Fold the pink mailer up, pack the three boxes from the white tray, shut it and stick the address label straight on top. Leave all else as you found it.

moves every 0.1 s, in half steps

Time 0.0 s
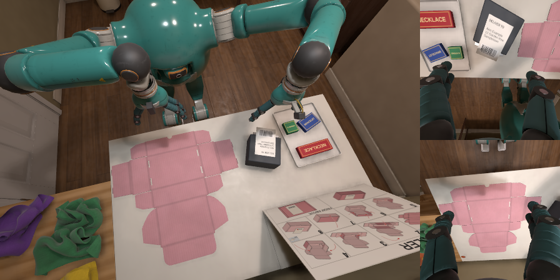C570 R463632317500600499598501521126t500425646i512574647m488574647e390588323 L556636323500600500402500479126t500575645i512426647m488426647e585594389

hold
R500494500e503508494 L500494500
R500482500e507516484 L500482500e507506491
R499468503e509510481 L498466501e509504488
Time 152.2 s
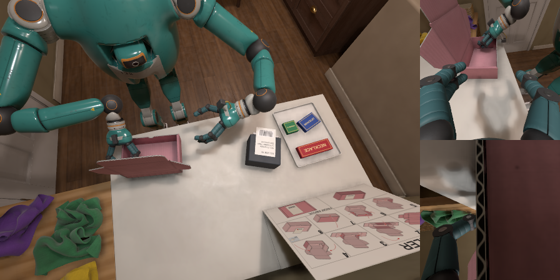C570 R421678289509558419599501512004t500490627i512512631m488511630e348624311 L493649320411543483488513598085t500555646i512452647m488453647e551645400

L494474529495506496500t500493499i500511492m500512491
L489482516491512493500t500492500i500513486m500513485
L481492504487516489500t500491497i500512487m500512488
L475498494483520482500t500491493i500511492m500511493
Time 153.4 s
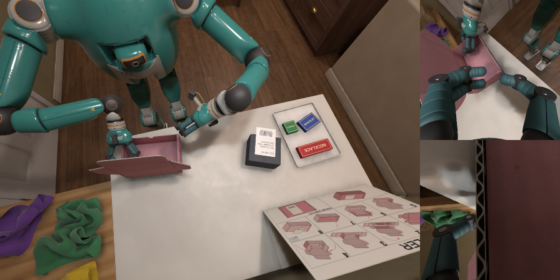C570 R421678289509558419599501512004t500490627i512512631m488511630e348624311 L478647317429570498542545579019t500522630i512486631m488486631e547638381

L471502487479524480500t500493500m500501500
L471502487479524480500t500494500
L474502487481524479500t500498500
L472502488481524479500t500498499i500502499m500502499
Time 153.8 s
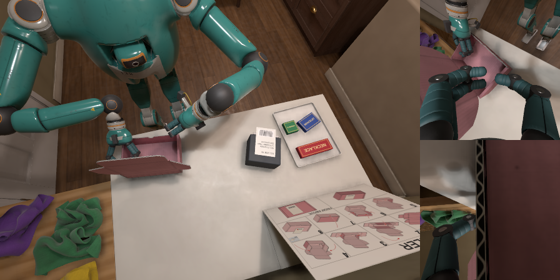C570 R421678289509558419599501512004t500490627i512512631m488511630e348624311 L472648315441580499563547562013t500517630i512487631m488487631e543635373

L472502488479524480500t500498500i500500499m500500499
L472502488479524480500t500498500m500499500
L472502488480524482500m500499500
L471502487480524482500
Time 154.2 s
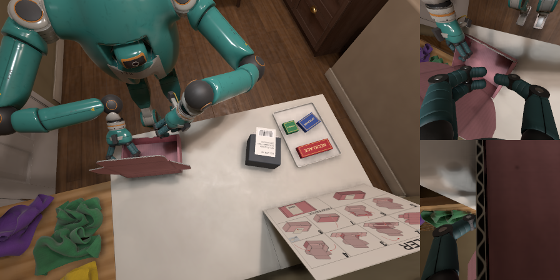C570 R421678289509558419599501512004t500490627i512512631m488511630e348624311 L466648312452588496579545541011t500515630i512487630m488487630e539632365

L471502487479524480500
L472502488479524480500
L472504488479524480500
L472504488480522482500
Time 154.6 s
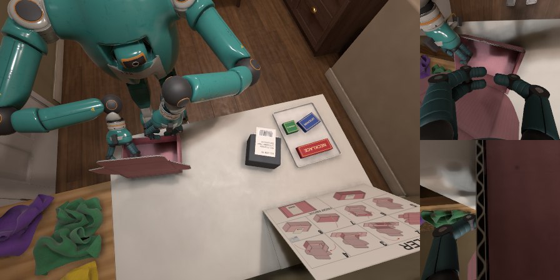C570 R421678289509558419599501512004t500490627i512512631m488511630e348624311 L460649309465593489591537518011t500515630i512487630m488487630e534628358

L470504488481520483500
L463506485486516488500
L456510480490512492500
L448514475495506496500
